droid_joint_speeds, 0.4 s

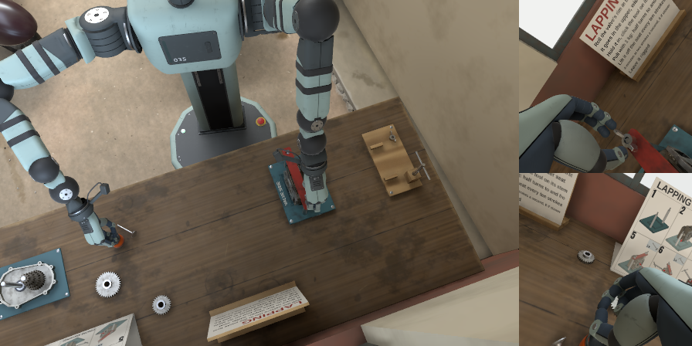R joints 106 66 55 102 27 5 -48, 537 -285 113, 0 37 -93, 100 -2 -1, 0, tips 14 33 90, 17 42 91, 6 37 57, -8 35 51. L joints 144 12 -2 118 5 11 -7, 516 262 176, -2 0 -100, -100 -9 2, 22, tips 13 -22 104, 20 -57 105, 5 -57 105, -8 -34 55. Torso joints 805. Base. Camera 802 117 1335, -31 2 -95, 12 99 -2

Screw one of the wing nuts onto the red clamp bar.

[0.00, 0.00, 0.00, 0.01, 0.00, 0.00, 0.00, 1.00, 0.000, 0.000, 0.000, 0.000, 0.000, 0.000, 0.000, 0.000, 0.000, 0.000, 0.000, 0.000, -0.30, -0.63, 0.43, -0.41, 1.24, -0.89, 2.33, 0.72, 0.000, 0.000, 0.000, 0.000, 0.000, 0.000, 0.000, 0.000, 0.000, 0.000, 0.000, 0.000, 0.000, 0.000, 0.000, 0.000]
